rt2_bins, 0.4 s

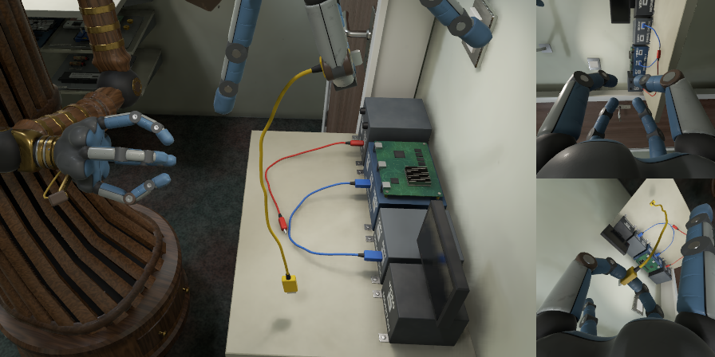R 779 -261 437, 33 9 -94, -27 96 0, 5, tips 0 -12 162, 130 0 170, 2 13 162, -123 0 175. L 464 -145 137, 96 27 -3, 17 -69 -71, 48, tips 0 34 178, 33 0 179, 0 -34 179, -33 0 179. Camera 832 -670 679, -22 69 -69, 95 31 0

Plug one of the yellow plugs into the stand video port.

0 129 128 109 127 133 128 255 128 128 128 128 128 128 128 128 128 128 128 128 128 128 128 128 128 128 193 128 128 128 128 128 128 128 128 128 128 128 128
